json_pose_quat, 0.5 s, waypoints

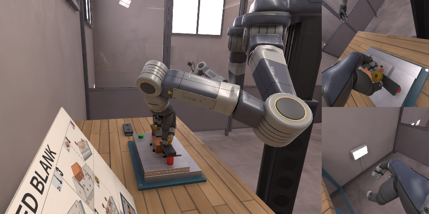R 422 -441 938, 36 50 -79, 82 -58 0, 42, tips 15 18 124, 24 75 125, 6 75 125, -10 40 66, -21 39 59. L 346 306 933, 0 0 -100, 8 100 0, 24, tips 16 -27 124, 24 -67 125, 6 -66 125, -10 -43 56, -22 -41 51. Base. Camera 252 925 1212, 18 -95 -27, -98 -19 3
{"right": {"position": [0.422, -0.441, 0.938], "rotation": [0.149, -0.839, -0.436, -0.290], "gripper": 0.042, "thumb": [0.015, 0.018, 0.124], "index": [0.024, 0.075, 0.125], "middle": [0.006, 0.075, 0.125], "ring": [-0.010, 0.040, 0.066], "little": [-0.021, 0.039, 0.059]}, "left": {"position": [0.346, 0.306, 0.933], "rotation": [0.001, -0.041, -0.999, 0.000], "gripper": 0.024, "thumb": [0.016, -0.027, 0.124], "index": [0.024, -0.067, 0.125], "middle": [0.006, -0.066, 0.125], "ring": [-0.010, -0.043, 0.056], "little": [-0.022, -0.041, 0.051]}, "base": [0.000, 0.000, 0.000]}

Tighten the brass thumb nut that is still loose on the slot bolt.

{"right": {"rotation": [0.150, -0.839, -0.436, -0.290], "index": [0.023, 0.076, 0.125], "ring": [-0.010, 0.040, 0.065], "little": [-0.022, 0.039, 0.059]}, "left": {"position": [0.345, 0.306, 0.933], "rotation": [0.001, -0.014, -1.000, 0.000], "gripper": 0.032, "thumb": [0.016, -0.023, 0.124], "index": [0.024, -0.071, 0.125], "middle": [0.006, -0.071, 0.125], "ring": [-0.011, -0.043, 0.056], "little": [-0.021, -0.041, 0.052]}}
